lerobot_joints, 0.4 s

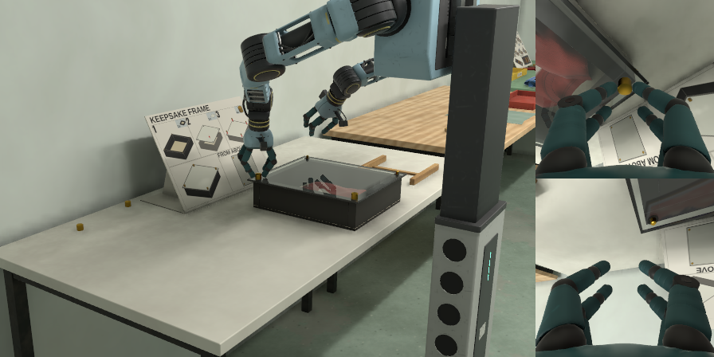R joints 38 58 -74 111 12 -67 -1, 501 -281 981, 60 -22 -77, 34 94 0, 34, tips 18 -25 131, 19 25 131, -19 25 131, -19 -25 131. L joints 67 12 -105 65 73 -53 -74, 514 25 909, 13 -13 -98, 70 71 0, 18, tips 19 17 131, 19 -17 131, -19 -26 131, -19 26 131. Torso joints 894. Base. Camera -553 1505 1446, 55 -78 -30, -82 -57 0
{"right_j1.pos": 38.3, "right_j2.pos": 57.9, "right_j3.pos": -74.1, "right_j4.pos": 111.3, "right_j5.pos": 12.2, "right_j6.pos": -67.4, "right_j7.pos": -0.7, "right_grip.pos": 31, "right_thumb_x.pos": 18.5, "right_thumb_y.pos": -25.5, "right_thumb_z.pos": 130.9, "right_index_x.pos": 18.6, "right_index_y.pos": 25.2, "right_index_z.pos": 131.1, "right_middle_x.pos": -18.6, "right_middle_y.pos": 25.3, "right_middle_z.pos": 131.3, "right_ring_x.pos": -18.6, "right_ring_y.pos": -25.2, "right_ring_z.pos": 131.4, "left_j1.pos": 67.1, "left_j2.pos": 12.4, "left_j3.pos": -105.0, "left_j4.pos": 64.8, "left_j5.pos": 73.1, "left_j6.pos": -53.1, "left_j7.pos": -74.3, "left_grip.pos": 16, "left_thumb_x.pos": 18.8, "left_thumb_y.pos": 17.0, "left_thumb_z.pos": 131.1, "left_index_x.pos": 18.6, "left_index_y.pos": -17.3, "left_index_z.pos": 131.0, "left_middle_x.pos": -18.6, "left_middle_y.pos": -25.9, "left_middle_z.pos": 131.3, "left_ring_x.pos": -18.6, "left_ring_y.pos": 25.7, "left_ring_z.pos": 131.1, "t1.pos": 893.8, "forward.pos": 0.0, "left.pos": 0.0, "turn_left.pos": 0.0}

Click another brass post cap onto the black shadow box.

{"right_j1.pos": 38.2, "right_j2.pos": 58.0, "right_j3.pos": -74.1, "right_j4.pos": 111.3, "right_j5.pos": 12.1, "right_j6.pos": -67.4, "right_j7.pos": -0.7, "right_grip.pos": 31, "right_thumb_x.pos": 18.5, "right_thumb_y.pos": -25.4, "right_thumb_z.pos": 130.6, "right_index_x.pos": 18.6, "right_index_y.pos": 25.6, "right_index_z.pos": 130.8, "right_middle_x.pos": -18.6, "right_middle_y.pos": 25.7, "right_middle_z.pos": 131.0, "right_ring_x.pos": -18.6, "right_ring_y.pos": -25.2, "right_ring_z.pos": 131.4, "left_j1.pos": 67.3, "left_j2.pos": 12.4, "left_j3.pos": -105.0, "left_j4.pos": 65.2, "left_j5.pos": 73.0, "left_j6.pos": -53.3, "left_j7.pos": -74.0, "left_grip.pos": 0, "left_thumb_x.pos": 18.9, "left_thumb_y.pos": 7.2, "left_thumb_z.pos": 127.8, "left_index_x.pos": 18.6, "left_index_y.pos": -3.3, "left_index_z.pos": 127.4, "left_middle_x.pos": -18.6, "left_middle_y.pos": -25.6, "left_middle_z.pos": 131.3, "left_ring_x.pos": -18.6, "left_ring_y.pos": 26.0, "left_ring_z.pos": 131.1, "t1.pos": 893.8, "forward.pos": 0.0, "left.pos": -0.1, "turn_left.pos": 0.0}
